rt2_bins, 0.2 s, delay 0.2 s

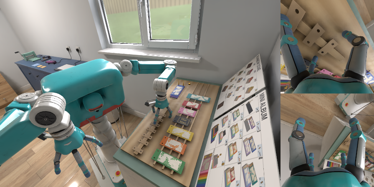R 456 -163 208, -1 -1 -100, 0 100 -1, 126, tips 0 -73 123, 72 0 123, 0 72 123, -72 0 123. L 359 313 25, -1 1 -100, -94 -34 1, 92, tips 0 55 124, 96 0 108, 0 -50 123, -96 0 109. Base. Camera 814 -109 611, -70 44 -56, 60 79 -13

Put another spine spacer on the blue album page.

0 128 128 128 128 128 128 0 128 128 128 128 128 128 128 128 128 128 128 128 128 128 128 128 128 128 102 128 128 128 128 128 128 128 130 128 128 128 128 128 128 128
